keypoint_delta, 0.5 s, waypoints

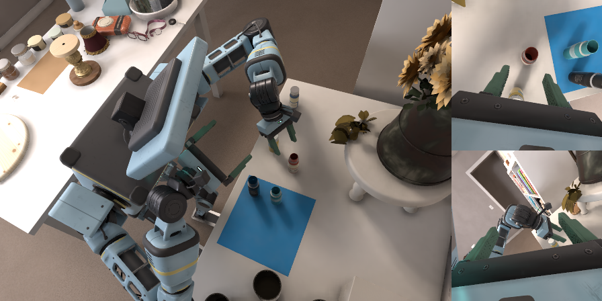R -82 638 392, 66 7 75, 66 41 -63, 110. L 69 880 515, 27 90 -34, -78 -1 -63, 62. Camera 993, -12 86 50, 99 14 0

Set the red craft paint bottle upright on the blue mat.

R500500500 L524584465501500499502499499
